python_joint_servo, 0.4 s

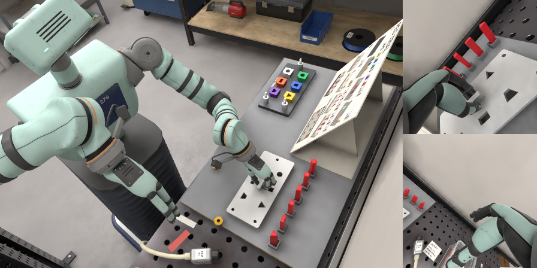R joints 134 62 -89 97 -114 95 -145, 525 -111 367, 0 0 -100, 100 0 0, 81, tips 13 -10 103, 18 89 104, 3 89 105. L joints 45 26 -20 106 57 -121 82, 561 166 45, 0 0 -100, -99 -10 0, 11, tips 13 -27 104, 18 -51 105, 3 -52 105. Torso joints 219. Base. Camera 823 -190 866, -51 38 -78, 75 64 -18
right.servo_j([2.336, 1.078, -1.558, 1.691, -1.989, 1.657, -2.523])
right.gripper.move(0.081)
right.move_thumb(0.013, -0.010, 0.103)
right.move_index(0.018, 0.089, 0.104)
right.move_middle(0.003, 0.089, 0.105)
left.servo_j([0.783, 0.453, -0.352, 1.848, 1.001, -2.119, 1.432])
left.gripper.move(0.011)
left.move_thumb(0.013, -0.027, 0.104)
left.move_index(0.018, -0.051, 0.105)
left.move_middle(0.003, -0.052, 0.105)
torso.move(0.219)
base.move(0.000, 0.000, 0.000)

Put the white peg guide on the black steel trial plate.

right.servo_j([2.337, 1.078, -1.558, 1.692, -1.989, 1.657, -2.522])
left.servo_j([0.784, 0.452, -0.349, 1.852, 1.006, -2.129, 1.436])
left.gripper.move(0.000)
left.move_thumb(0.013, -0.032, 0.104)
left.move_index(0.018, -0.046, 0.105)
left.move_middle(0.003, -0.048, 0.105)
